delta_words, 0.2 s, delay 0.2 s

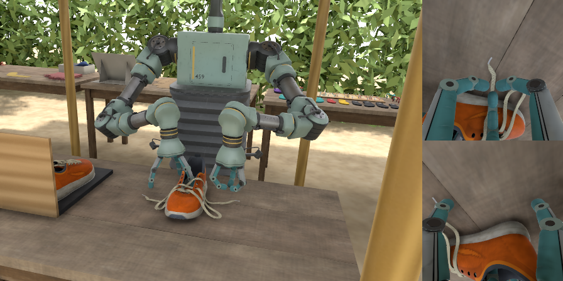R -103 509 1076, 13 99 -10, 92 -9 37, 142, tips 0 -82 146, 71 41 147, -72 42 147. L 79 492 989, 0 100 0, 68 1 -73, 14, tips 0 15 133, 13 -8 133, -13 -7 133. Base. Camera 535, 1 32 95, 100 -5 0

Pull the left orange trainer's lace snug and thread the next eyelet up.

R down 3 tipaway 1 tipleft 1t500499500i500500500m504495502 L down 18 cw 3 open 1t500500500i500500500m499500500 B500500500
